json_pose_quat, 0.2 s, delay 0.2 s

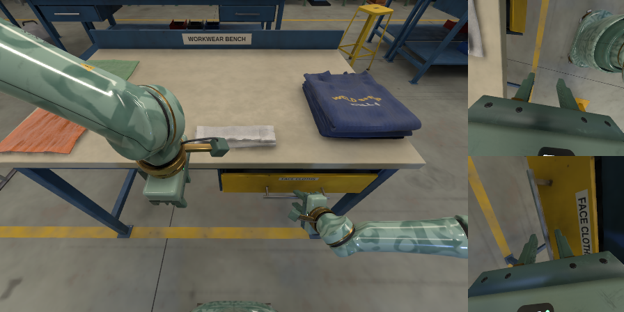R 470 -215 671, 75 18 -63, 65 -1 76, 35. L 373 106 913, 10 1 -100, -100 1 -10, 45. Base. Head 0 52. Camera 185 0 1266, 62 0 -78, 0 -100 0
{"right": {"position": [0.470, -0.215, 0.671], "rotation": [0.237, 0.616, 0.661, 0.357], "gripper": 0.035}, "left": {"position": [0.373, 0.106, 0.913], "rotation": [0.038, -0.702, 0.711, -0.031], "gripper": 0.045}, "base": [0.000, 0.000, 0.000], "head": [-0.001, 0.899]}

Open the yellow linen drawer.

{"right": {"position": [0.478, -0.213, 0.664]}}
